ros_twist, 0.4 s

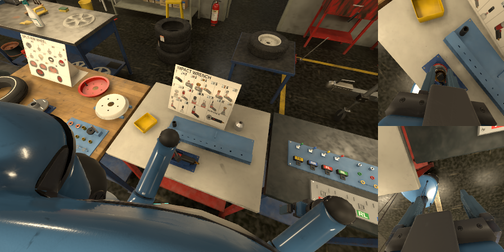R 292 -366 976, 0 0 -100, 0 -100 0, 94. L 412 260 1000, 33 27 -91, 64 -77 0, 29. Base. Camera 90 35 1724, 52 18 -83, 34 -94 1

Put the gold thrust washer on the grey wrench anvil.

right_twist: {linear: {x: 0.000, y: 0.000, z: 0.000}, angular: {x: 0.00, y: 0.00, z: 0.00}}
right_gripper: {position: 0.094}
left_twist: {linear: {x: 0.001, y: 0.001, z: -0.027}, angular: {x: 0.02, y: 0.01, z: 0.00}}
left_gripper: {position: 0.044}
cmd_vel: {linear: {x: 0.000, y: 0.000}, angular: {z: 0.000}}
